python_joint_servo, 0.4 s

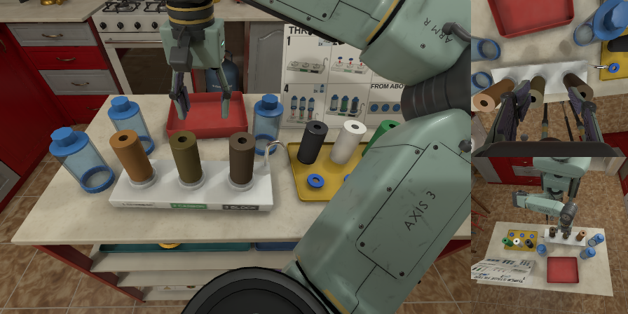R joints 41 119 -60 108 -52 105 -105, 564 154 223, 1 0 -100, 10 -100 0, 68. Torso joints 604. Base. Head 13 48. Camera 233 17 472, 65 15 -74, 22 -98 0
arm.servo_j([0.714, 2.076, -1.047, 1.889, -0.915, 1.840, -1.834])
arm.gripper.move(0.068)
torso.move(0.604)
base.move(0.000, 0.000, 0.000)
head.move(0.221, 0.838)

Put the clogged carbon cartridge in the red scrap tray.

arm.servo_j([0.621, 2.060, -1.024, 1.976, -0.892, 1.810, -1.660])
head.move(0.218, 0.836)
